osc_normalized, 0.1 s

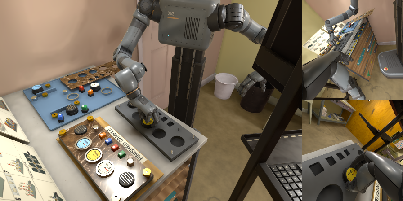R 539 7 921, 1 1 -100, 11 99 1, 43, tips 17 16 123, 26 75 125, 6 76 125, -14 43 56. L 201 401 1002, 0 0 -100, -50 87 0, 96, tips 17 13 122, 29 -106 123, 6 -107 125, -18 -107 121. Base. Camera 1136 294 1533, -73 -33 -60, -43 90 1

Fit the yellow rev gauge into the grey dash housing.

[0.000, 0.003, 0.006, 0.000, 0.000, 0.000, 0.15, -0.012, -0.121, 0.019, 0.006, 0.064, 0.009, 0.000, 0.065, 0.015, 0.000, 0.000, 0.000, 0.000, 0.000, 0.000, 0.000, 0.000, 0.000, -1.00, 0.000, 0.000, 0.000, 0.000, 0.000, 0.000, 0.000, 0.000, 0.000, 0.000, 0.000, 0.000, 0.000, 0.000, 0.000]
